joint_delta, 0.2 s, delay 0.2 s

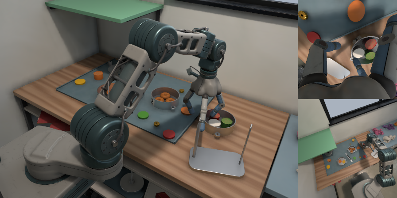R joints 70 -57 35 80 2 64 54, 559 -263 92, 0 -2 -100, 37 -93 1, 58, tips 0 -39 157, 124 0 138, 0 38 157, -124 0 138. Torso joints 583. Base. Camera -223 -524 667, 70 46 -55, 56 -83 2

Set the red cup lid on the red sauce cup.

R573367447611515450225501t500500500i501500500m500500500r499500500 B500500500
